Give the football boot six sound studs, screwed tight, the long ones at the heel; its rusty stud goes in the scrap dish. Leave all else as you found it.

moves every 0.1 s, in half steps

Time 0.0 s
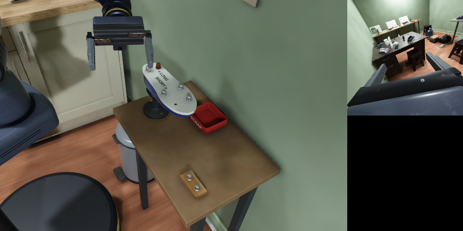C545 R475590375517523404402494481110e404521410

R500500500500500500494
R502504507505500494500
R505510519514502486488
R507516529526504477500
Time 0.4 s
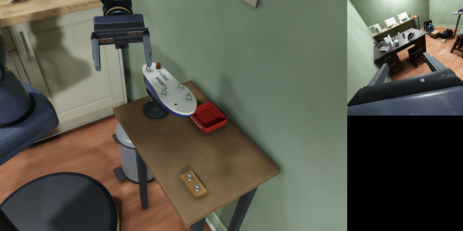C545 R476591378518529406402503482098e404521410

R511520534537502471495
R509520536545502467500
R508520535549502468495
R511520534552504468500
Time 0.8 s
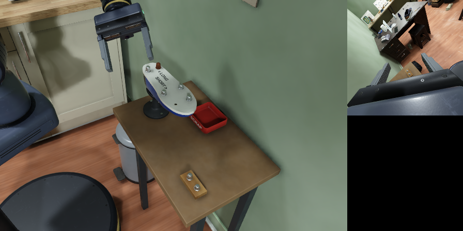C545 R478595385525551418405527488088e397519408

R512518533555506467495
R512516533555506467500
R509514533554508469495
R509514533555510470500
